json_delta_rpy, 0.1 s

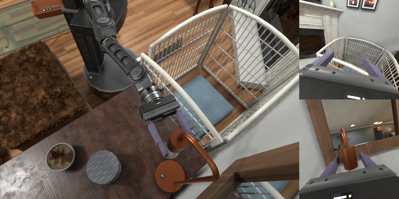R 533 -952 440, 53 -84 12, -85 -53 0, 75. L 524 209 263, 85 -40 -34, -44 -90 -6, 110. Camera 441 -1070 928, -1 44 -90, 99 14 6

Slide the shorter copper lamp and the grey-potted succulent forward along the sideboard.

{"right": {"position": {"x": -0.7, "y": -0.1, "z": 0.2}, "rotation": {"roll": -0.2, "pitch": -0.1, "yaw": -0.2}}, "left": {"position": {"x": -0.5, "y": 0.1, "z": 0.2}}}
